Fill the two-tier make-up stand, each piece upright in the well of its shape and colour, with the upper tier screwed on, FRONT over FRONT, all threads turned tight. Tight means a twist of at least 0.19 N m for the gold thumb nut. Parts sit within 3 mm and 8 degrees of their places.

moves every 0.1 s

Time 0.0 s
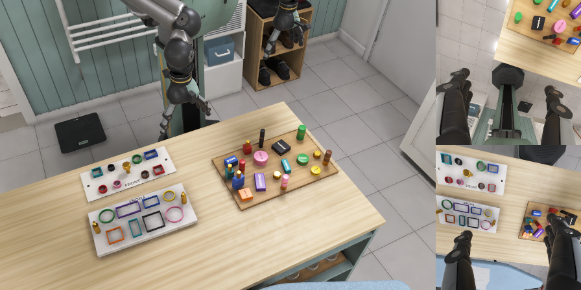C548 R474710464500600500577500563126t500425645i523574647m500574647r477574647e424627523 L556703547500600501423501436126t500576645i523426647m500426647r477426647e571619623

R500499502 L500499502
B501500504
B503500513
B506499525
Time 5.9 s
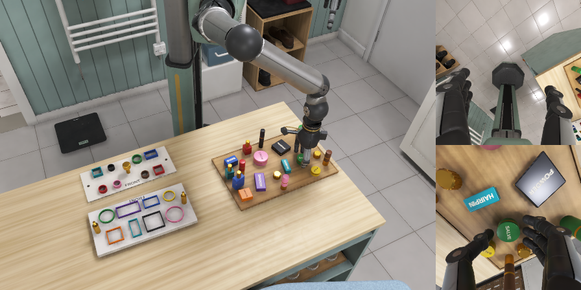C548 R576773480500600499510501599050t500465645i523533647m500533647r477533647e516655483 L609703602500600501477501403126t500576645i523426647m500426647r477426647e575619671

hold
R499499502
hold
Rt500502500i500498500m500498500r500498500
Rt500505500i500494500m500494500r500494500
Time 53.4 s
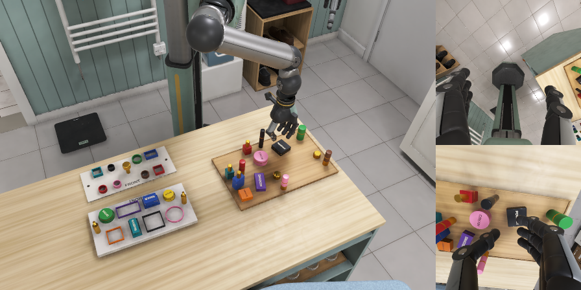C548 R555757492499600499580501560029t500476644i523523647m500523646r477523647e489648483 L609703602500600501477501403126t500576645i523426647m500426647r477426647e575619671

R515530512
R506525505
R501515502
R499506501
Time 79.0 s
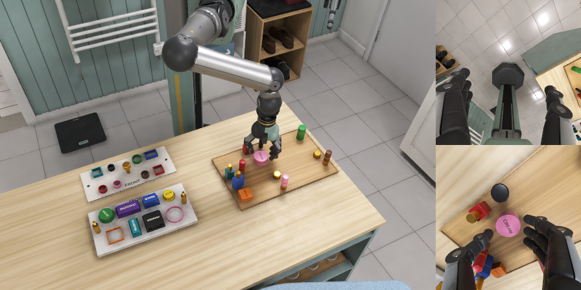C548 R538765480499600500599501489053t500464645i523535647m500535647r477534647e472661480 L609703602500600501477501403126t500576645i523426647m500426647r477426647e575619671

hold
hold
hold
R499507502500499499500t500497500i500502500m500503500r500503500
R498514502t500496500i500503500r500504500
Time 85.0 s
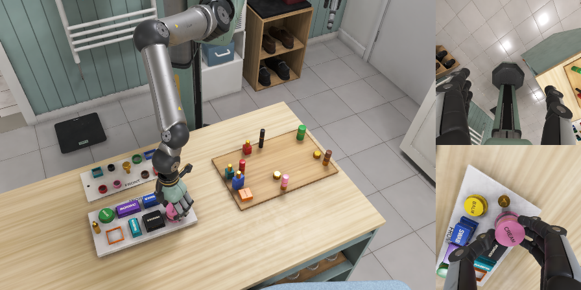C548 R464766421501600498584498446046t500470644i523525646m500534647r477525646e452655490 L609703602500600501477501403126t500576645i523426647m500426647r477426647e575619671

R498502502
R499502501
R499503501
R499504502
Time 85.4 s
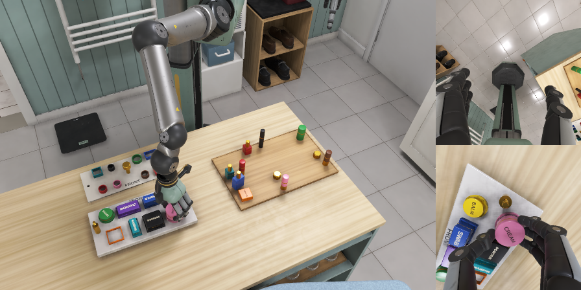C548 R464768421502600498584497446046t500470644i523525646m500534647r477525646e452656490 L608703602500600501477501403126t500576645i523426647m500426647r477426647e575619671

R499504502
hold
R500500501
R500499501
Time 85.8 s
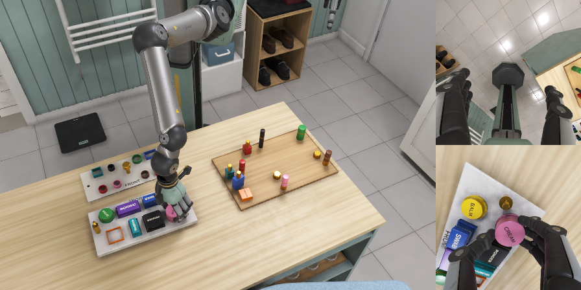C548 R464769422502600498584498446046t500470644i523525646m500534647r477525646e452657489 L608703602500600501477501403126t500576645i523426647m500426647r477426647e575619671

hold
hold
Rt500506499i500498500m500491499r500498500
Rt500501500i500499500m500499500r500499500
Rt500499500i500501500m500501500r500501500
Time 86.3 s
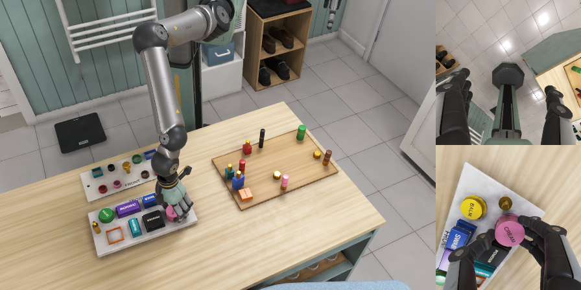C548 R464769422502600498584498446047t500469645i523525646m500534647r477525646e452657489 L608703602500600501477501403126t500576645i523426647m500426647r477426647e575619671

hold
Rt500499500i500502500m500501500r500502500
Rm500501500r500502500
Rt500496500i500505500m500505500r500505500
Rt500491499i500511500m500507499r500510500
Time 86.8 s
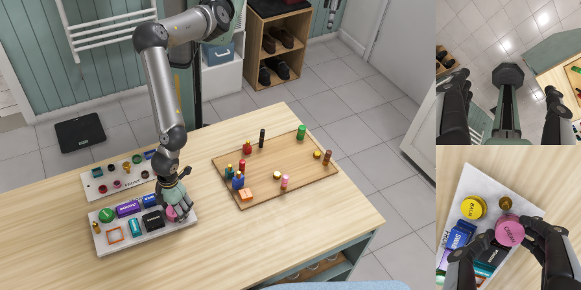C548 R464769422502600498584498446053t500467645i523529646m500538647r477529646e452657489 L608703602500600501477501403126t500576645i523426647m500426647r477426647e575619671

Rt500492500m500505499
Rt500495500r500507500
Rm500499500
Rm500498500
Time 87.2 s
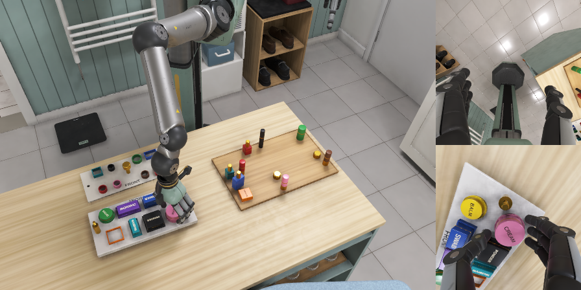C548 R464769422502600498584498446063t500461645i523537646m500541646r477537646e452657489 L608703602500600501477501403126t500576645i523426647m500426647r477426647e575619671

R499495501m500497500
R499486501
R499480502
R499481502
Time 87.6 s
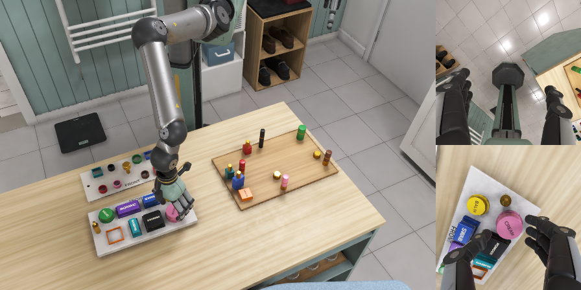C548 R464763422502600498584497446060t500461645i523537646m500539646r477537646e451654491 L608703602500600501477501403126t500576645i523426647m500426647r477426647e575619671

R500487502
R500494501
hold
hold
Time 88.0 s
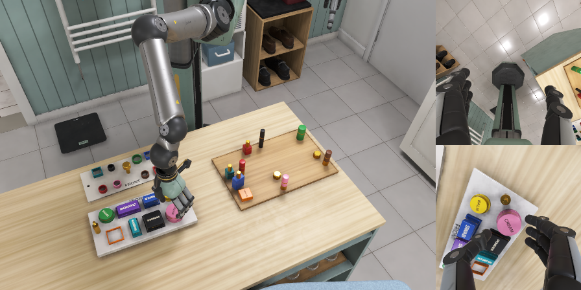C548 R464761422502600498584498446060t500460645i523537646m500539646r477537646e451653491 L608703602500600501477501403126t500576645i523426647m500426647r477426647e575619671

hold
B497499496
B488496483
B477492466
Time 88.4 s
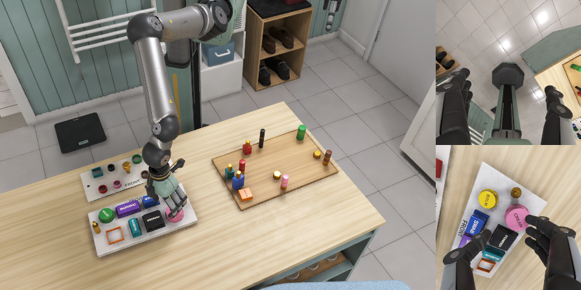C548 R455761423501600498582498443060t500461645i523537646m500539646r477537646e446653492 L606704598499600501474500403126t500576645i523426647m500426647r477426647e574619669

B470489456
B470490457
B477492468
B491497487
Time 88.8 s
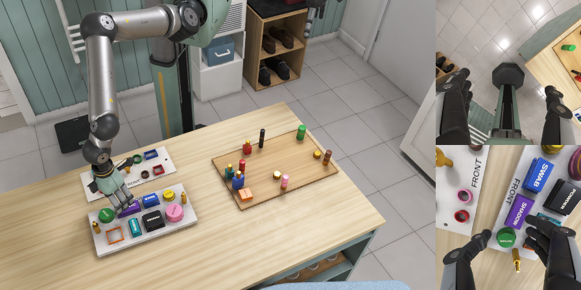C548 R417762426502600498576497435060t500460645i523537646m500539646r477537646e418653497 L586702583501600501463502407126t500576645i523426647m500426647r477426647e566619657

hold
hold
hold
hold
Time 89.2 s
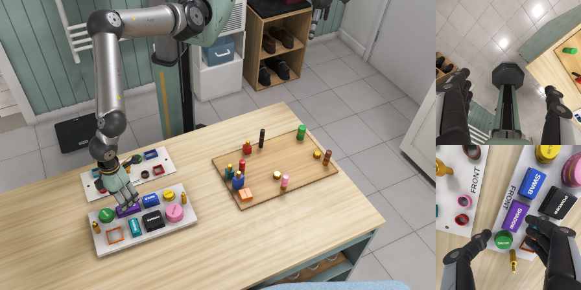C548 R422761427501600498576498435060t500460645i523537646m500539646r477537646e418653498 L591703584499600501464500407126t500576645i523426647m500426647r477426647e567619657

hold
hold
hold
hold
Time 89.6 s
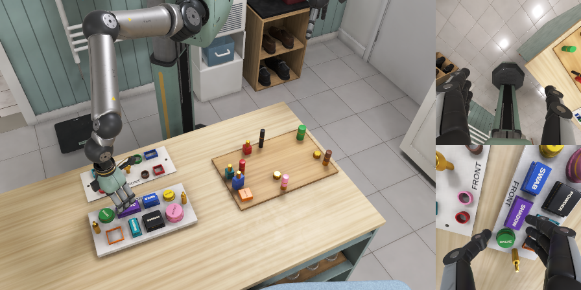C548 R420761426501600498576497435060t500460645i523537646m500539646r477537646e418653497 L589703584500600501463501407126t500576645i523426647m500426647r477426647e566619657

hold
R503489502500499500500t500502500i500498500m500498500r500498500
R509481503500497500500t500505500i500495500m500495500r500495500
R525484505500492500500
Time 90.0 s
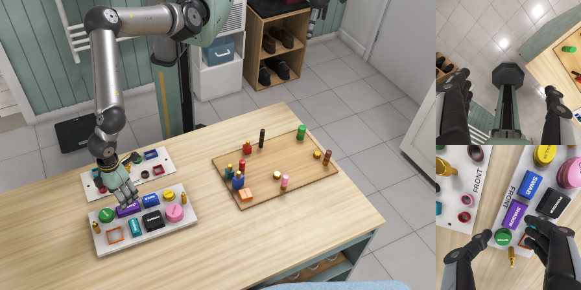C548 R424756427501600498578498438056t500463645i523535646m500536646r477535646e418650499 L589703584500600501463501407126t500576645i523426647m500426647r477426647e566619657

R542493508500488500500t500505500m500495500
R549496508500486500500t500503500i500499500m500499500r500499500
R550497508501486500500t500507499i500497500m500497500r500497500
R550498509501486500500t500501500i500500501m500499500r500500501
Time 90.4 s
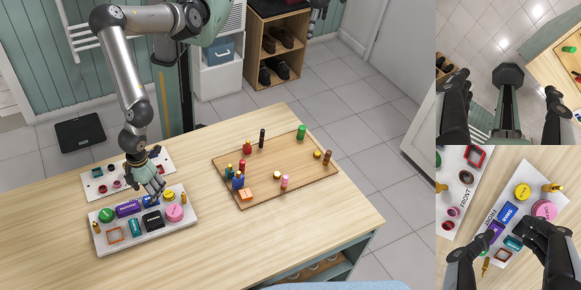C548 R446755430501600499589498455048t500468644i523532646m500533646r477532646e422648497 L589703584500600501463501407126t500576645i523426647m500426647r477426647e566619657

R549498509500486500500t500505499i500498500m500497500r500497500
R549497509500486500500t500498500i500500501m500499500r500500501
R549496509500485500500
R549497509500486500500r500501500
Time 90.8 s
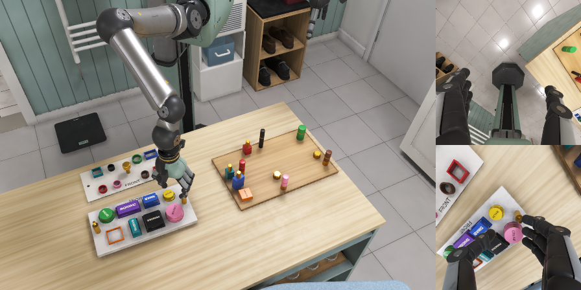C548 R468754434501600499597499476046t500467644i523532647m500532646r477532647e428648493 L589703584500600501463501407126t500576645i523426647m500426647r477426647e566619657

R550497508500486501500
R550498508500486501500
R549498508500486500500
R550497509500485500500e527509485
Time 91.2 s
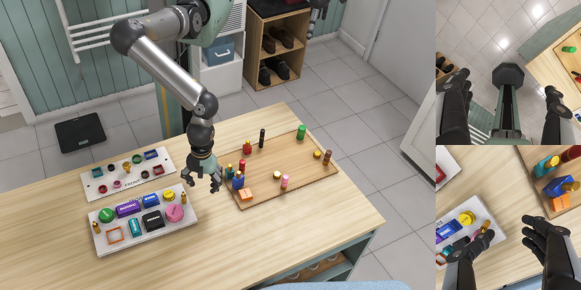C548 R490754437500600499600500498047t500467644i523532647m500532646r477532647e438653486 L589703584500600501463501407126t500576645i523426647m500426647r477426647e566619657

R549496509500486500500i500500499e532507486
R548496509500486500500e535504488
R550497508500486500500e540498491
R549500508500486500500
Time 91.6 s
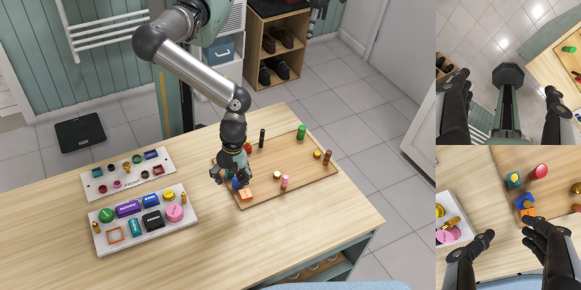C548 R512753440499600499598501519047t500467644i523532646m500532646r477532647e453653481 L589703584500600501463501407126t500576645i523426647m500426647r477426647e566619657

R546506508500487499500
R530520507500491499500
R512530504
R502528502500499499500
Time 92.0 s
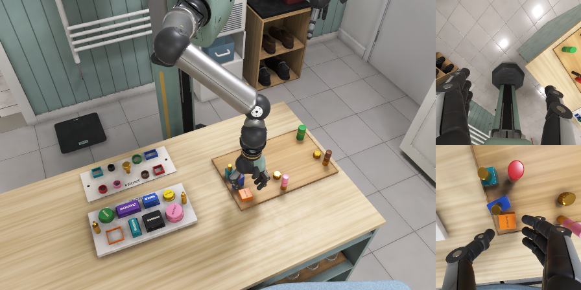C548 R523763442499600500595501530047t500467644i523532646m500532646r477532647e467654479 L589703584500600501463501407126t500576645i523426647m500426647r477426647e566619657

R499519501
R499508501
R500501501
hold
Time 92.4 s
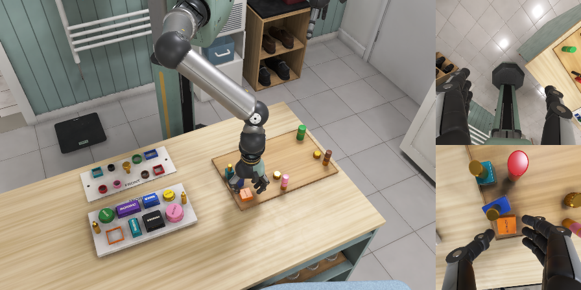C548 R524767442499600500595501530047t500467644i523532646m500532646r477532647e468657478 L589703584500600501463501407126t500576645i523426647m500426647r477426647e566619657

hold
hold
hold
R498499501
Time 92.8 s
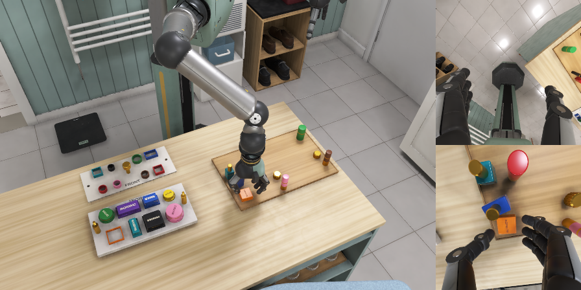C548 R524767442500600500595501530047t500467644i523532646m500532646r477532647e468657478 L589703584500600501463501407126t500576645i523426647m500426647r477426647e566619657

R497499501
hold
hold
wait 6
R499506501
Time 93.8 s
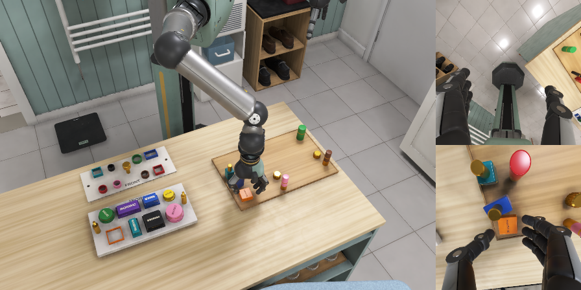C548 R523767442499600500595501530047t500467644i523532646m500532646r477532647e467657478 L589703584500600501463501407126t500576645i523426647m500426647r477426647e566619657

R498513501
R498514501
R499511501
R499505502
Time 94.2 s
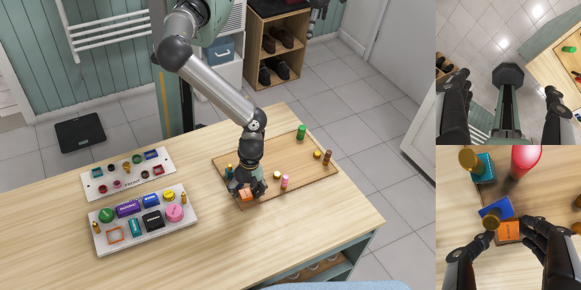C548 R523773441499600500595501530047t500467644i523532646m500532646r477532647e469660477 L589703584500600501463501407126t500576645i523426647m500426647r477426647e566619657

hold
hold
hold
hold
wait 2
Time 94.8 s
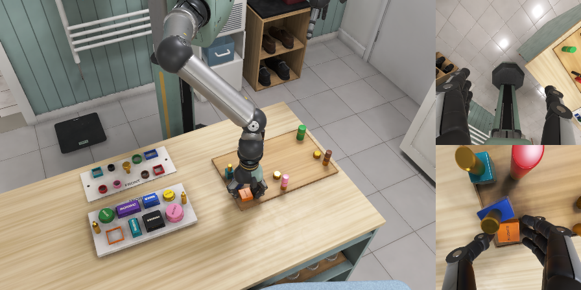C548 R523773441499600500595501530047t500467644i523532646m500532646r477532647e469660477 L589703584500600501463501407126t500576645i523426647m500426647r477426647e566619657

R500499502
hold
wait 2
Rt500503500i500497500m500497500r500496500
Rt500504500i500496500m500495500r500495500
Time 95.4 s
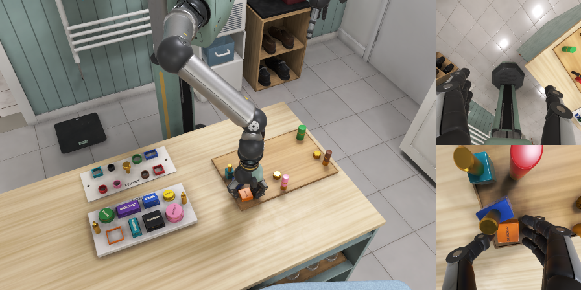C548 R523774442499600500595501530046t500467644i523531646m500531646r477531647e469660477 L589703584500600501463501407126t500576645i523426647m500426647r477426647e566619657

Ri500496500r500495500
Rt500504500i500496500m500495500r500495500
Rt500504500i500496500m500496500r500496500
Ri500496500
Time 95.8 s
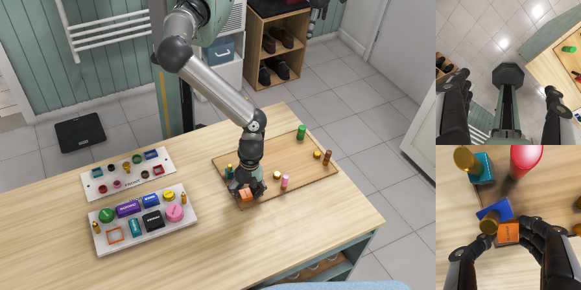C548 R523774442499600500595501530037t500471645i523526646m500526647r477526647e469660477 L589703584500600501463501407126t500576645i523426647m500426647r477426647e566619657

Rt500501500i500500501m500499500r500499500
Rt500506499i500498500m500497499r500497499
Rt500511497i500496499m500494498r500494498
Rt500512496i500495498
Rt500513496i500494498m500492498r500493498
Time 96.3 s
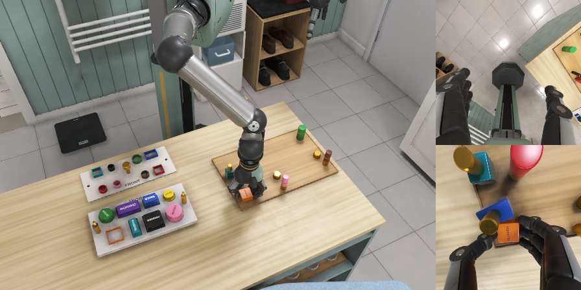C548 R523774442499600500595501530035t500473644i523525646m500526646r477525646e469660477 L589703584500600501463501407126t500576645i523426647m500426647r477426647e566619657

Rt500512497
R499491501
R498478501
R491467498
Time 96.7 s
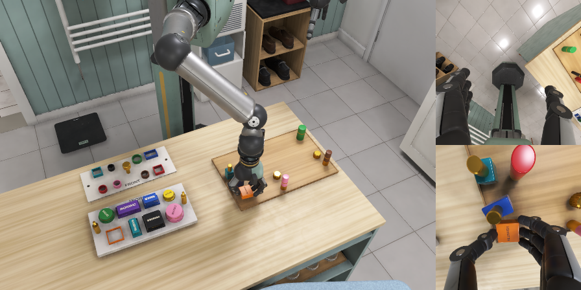C548 R522768441500600500595500530035t500473644i523525646m500526646r477525646e467658478 L589703584500600501463501407126t500576645i523426647m500426647r477426647e566619657

R478463494500500499500
R465469489500499499500
R455483485499499499500
R451494483499499499500e470501505
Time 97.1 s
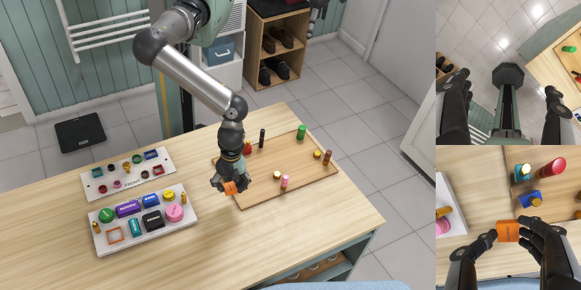C548 R506758435502600499595498531035t500473644i523525646m500525646r477525646e453656480 L589703584500600501463501407126t500576645i523426647m500426647r477426647e566619657

R450498483
R450497482499499500500
R450498483499498500500
R449498483499498499500
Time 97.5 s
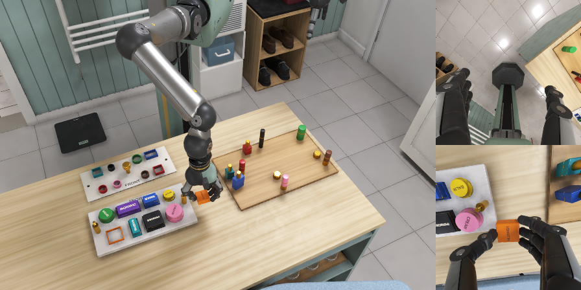C548 R485757427503600498594498534035t500473644i523525646m500525646r477525646e441654483 L589703584500600501463501407126t500576645i523426647m500426647r477426647e566619657

R449499483
R450498482499499500500
R450499482499499500500
R450498482499499499500
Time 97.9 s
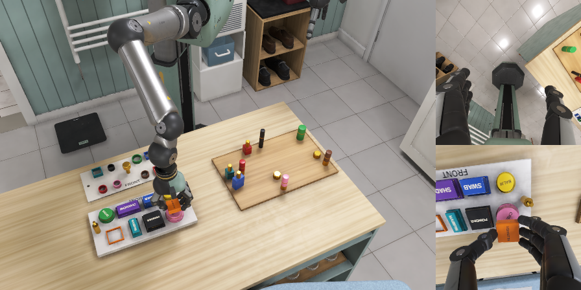C548 R462757418504600498594497535035t500473644i523525646m500525646r477525646e436653486 L589703584500600501463501407126t500576645i523426647m500426647r477426647e566619657

R450498483499499499500
R450498483499499499500
R450499483499499499500
R450499483499499499500
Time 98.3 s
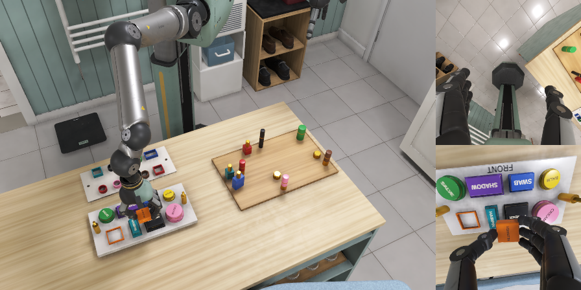C548 R440757410506600497593495537035t500473644i523525646m500525646r477525646e434655487 L589703584500600501463501407126t500576645i523426647m500426647r477426647e567619657

R450498483498499499500
R454504484
R461513487499499500500
R475520492
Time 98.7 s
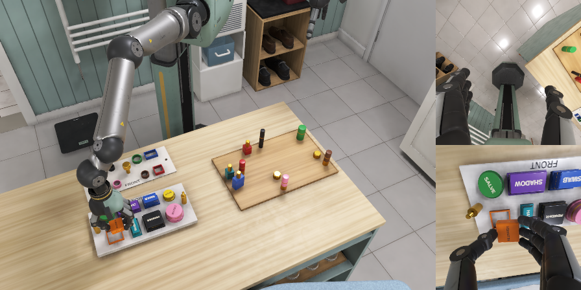C548 R422761403507600496592495539035t500473644i523525646m500525646r477525646e434664483 L589703584500600501463501407126t500576645i523426647m500426647r477426647e567619657

R488519496
R497514500499500500500
R500506502
hold
